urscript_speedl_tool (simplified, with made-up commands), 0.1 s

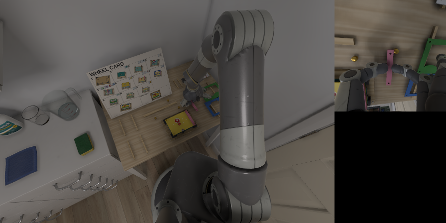R 158 839 508, 12 99 7, 87 -14 47, 7, tips 0 -17 158, 30 117 163, 0 13 160, -30 115 165. Base. Head 20 62. Camera 860, 0 88 47, 100 0 0

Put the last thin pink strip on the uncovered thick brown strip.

speedl(in_tool([-0.033, -0.069, -0.153, 0.00, 0.00, 0.00]), a=5)
rq_move(255)
set_thumb([0.000, 0.000, 0.000])
set_index([0.000, 0.000, 0.000])
set_middle([0.000, 0.000, 0.000])
set_ring([0.000, 0.000, 0.000])
set_base([0.000, 0.000, 0.00])
set_head([0.00, 0.00])
